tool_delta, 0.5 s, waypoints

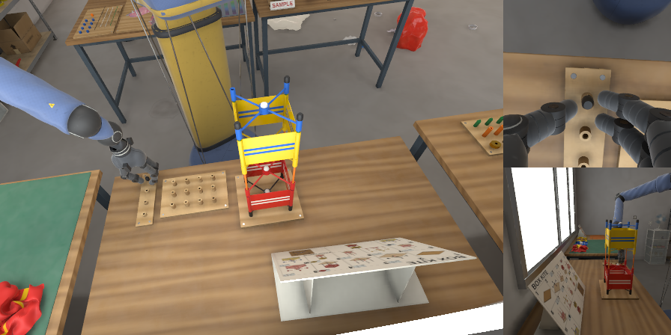R -463 830 584, 4 100 4, 99 -5 12, 22, tips 0 -23 176, 15 22 178, -15 21 178. Base. Camera 869, -5 80 60, 100 7 0

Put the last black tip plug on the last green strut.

R500500500499501500483t500509500i500492500m500491500 B500500500
